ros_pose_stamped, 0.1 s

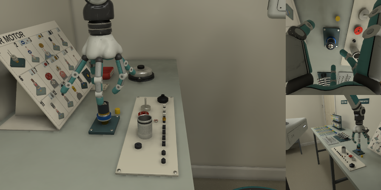R 543 364 967, 0 0 -100, -87 50 0, 110, tips 0 -80 147, 112 -37 130, 16 23 147, -48 66 147, -106 -34 135. Camera 161 889 1212, 42 -82 -39, -90 -44 -3
pose: {position: {x: 0.5432, y: 0.3643, z: 0.9669}, orientation: {x: -0.500, y: 0.866, z: -0.001, w: 0.001}}
gripper: {position: 0.1103}
thumb: {thumb_x: 0.0000, thumb_y: -0.0804, thumb_z: 0.1467}
index: {index_x: 0.1122, index_y: -0.0366, index_z: 0.1298}
middle: {middle_x: 0.0160, middle_y: 0.0226, middle_z: 0.1471}
ring: {ring_x: -0.0478, ring_y: 0.0657, ring_z: 0.1469}
little: {little_x: -0.1061, little_y: -0.0344, little_z: 0.1353}

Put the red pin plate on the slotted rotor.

pose: {position: {x: 0.5333, y: 0.3562, z: 0.9675}, orientation: {x: -0.519, y: 0.855, z: -0.001, w: 0.000}}
gripper: {position: 0.0981}
thumb: {thumb_x: 0.0000, thumb_y: -0.0691, thumb_z: 0.1467}
index: {index_x: 0.1131, index_y: -0.0369, index_z: 0.1293}
middle: {middle_x: 0.0165, middle_y: 0.0235, middle_z: 0.1472}
ring: {ring_x: -0.0414, ring_y: 0.0573, ring_z: 0.1469}
little: {little_x: -0.1132, little_y: -0.0367, little_z: 0.1291}
